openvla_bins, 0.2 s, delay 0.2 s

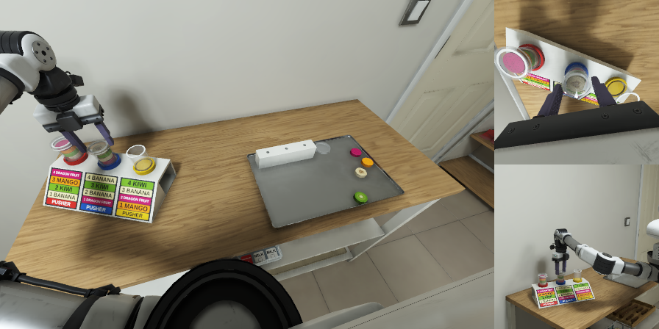R -402 -55 519, -1 65 76, 91 -31 27, 55. Base. Head -15 49. Camera 506, 0 -66 -75

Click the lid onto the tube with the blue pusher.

128 124 124 128 128 128 158 128 128 128 128 128
